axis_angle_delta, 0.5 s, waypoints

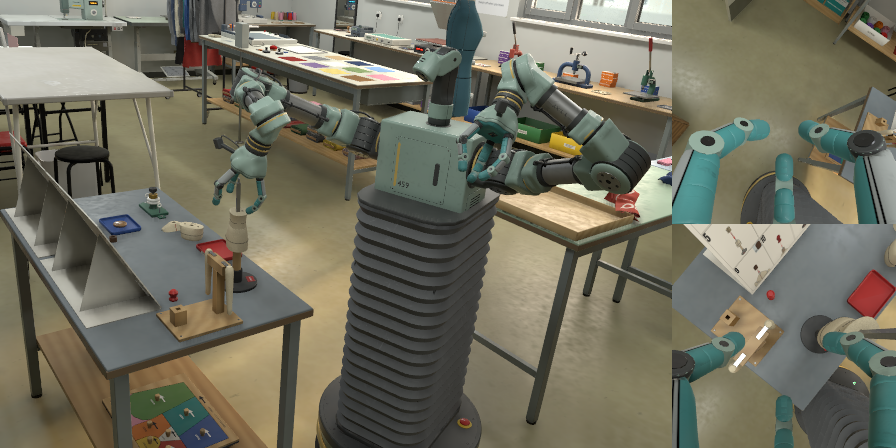R 510 -308 303, 10 -38 -92, -98 13 -17, 81, tips 0 -49 147, 42 24 147, -42 24 146. L 430 270 499, 64 -6 -77, 52 -70 49, 32, tips 0 24 146, 21 -12 146, -21 -12 146. Base. Camera 1643 709 882, -78 -49 -38, -56 83 8

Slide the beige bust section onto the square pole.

right position: 6.8 -7.6 -5.0; rotation: 0.39 -0.34 0.85 15.3; gripper: 8.2; thumb: 0.0 -0.1 0.0; index: 0.0 0.0 0.0; middle: -0.1 0.0 0.0
left position: 0.0 0.0 0.0; gripper: 3.2; thumb: 0.0 0.1 0.0; index: 0.0 0.1 0.0; middle: 0.1 0.0 0.0
base: 0.0 0.0 0.0
